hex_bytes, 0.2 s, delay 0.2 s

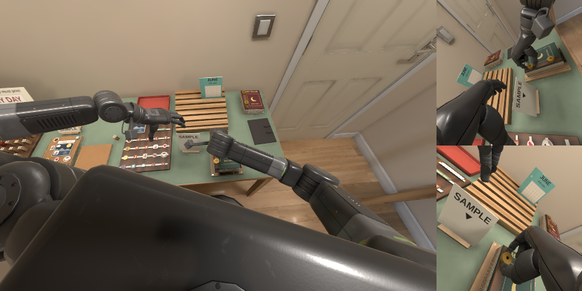R -14 592 319, 0 100 0, -5 0 100, 10, tips 15 29 124, 15 65 126, 7 43 74, -10 40 66, -21 39 59. L -205 507 329, 0 100 0, -87 0 -50, 96, tips 15 23 117, 21 -117 118, 4 -118 119, -13 -118 115, -28 -115 94. Base. Head 17 62. Camera 669, 0 88 47, 100 0 0

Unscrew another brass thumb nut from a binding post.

7F67FD8068027F733FFFF7F78138058008008008018027DF8017FF7DE8058017F48047F87FE800800800000800800800800800800800800800800800800800800800800800800800800
